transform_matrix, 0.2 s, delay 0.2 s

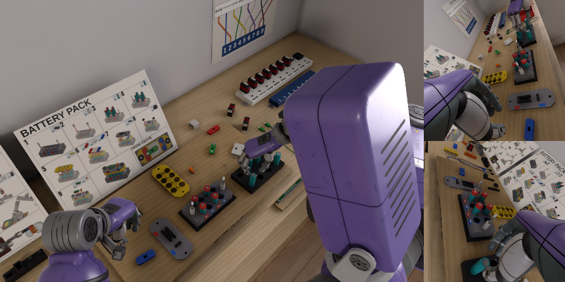R 434 -200 112, 0 -1 -100, 67 74 -1, 25, tips 15 27 124, 23 68 126, 6 67 125, -10 40 66. L 487 207 184, 0 0 -100, -46 89 0, 19, tips 15 -30 124, 24 -63 125, 6 -64 125, -10 -40 66. Base. Camera 108 333 889, 47 -49 -73, -70 -71 3
right matrix: -0.743 0.669 -0.002 0.434 0.669 0.743 -0.005 -0.200 -0.002 -0.005 -1.000 0.112; gripper: 0.025; thumb: 0.015 0.027 0.124; index: 0.023 0.068 0.126; middle: 0.006 0.067 0.125; ring: -0.010 0.040 0.066
left matrix: -0.886 -0.464 0.003 0.487 -0.464 0.886 0.000 0.207 -0.002 -0.001 -1.000 0.184; gripper: 0.019; thumb: 0.015 -0.030 0.124; index: 0.024 -0.063 0.125; middle: 0.006 -0.064 0.125; ring: -0.010 -0.040 0.066
base: 0.000 0.000 0.000

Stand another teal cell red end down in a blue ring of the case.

right matrix: -0.744 0.669 -0.002 0.434 0.669 0.744 -0.005 -0.199 -0.002 -0.005 -1.000 0.089; gripper: 0.012; thumb: 0.015 0.033 0.124; index: 0.023 0.059 0.126; middle: 0.006 0.059 0.125
left matrix: -0.886 -0.464 0.003 0.486 -0.464 0.886 0.000 0.207 -0.002 -0.001 -1.000 0.184
